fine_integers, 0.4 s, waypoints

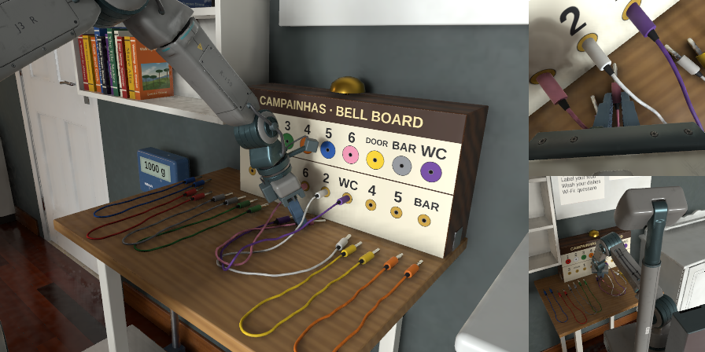R 731 63 15, 40 -17 -90, -39 -92 0, 13. Camera 160 -542 394, 58 75 -32, 79 -61 1
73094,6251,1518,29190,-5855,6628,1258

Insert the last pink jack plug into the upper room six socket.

72328,6513,1504,29178,-5845,6603,26
